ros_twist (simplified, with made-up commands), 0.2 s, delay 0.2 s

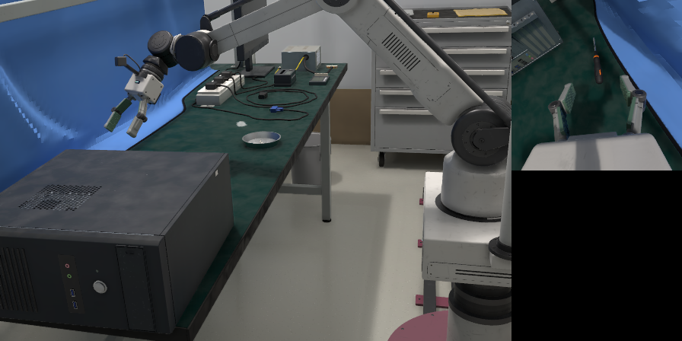R 902 30 123, 31 65 -70, 90 -43 0, 80. Camera 163 1339 563, 26 -89 -37, -96 -26 -6

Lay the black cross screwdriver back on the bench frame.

finished: true
